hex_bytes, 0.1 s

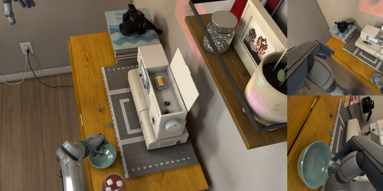R -96 1139 524, 51 86 -6, 12 0 99, 0, tips 15 32 122, 16 61 122, 7 32 73, -8 29 66, -17 31 58. L -308 563 680, 22 93 -29, -18 -26 -95, 93, tips 15 10 122, 21 -103 119, 4 -105 123, -13 -106 119, -28 -102 98. Camera 1222, 5 81 58, 100 -6 0

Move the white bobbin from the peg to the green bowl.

80380680A800800800FFF800800800800800800800800800800800800800800800800800800800800800000800800800800800800800800800800800800800800800
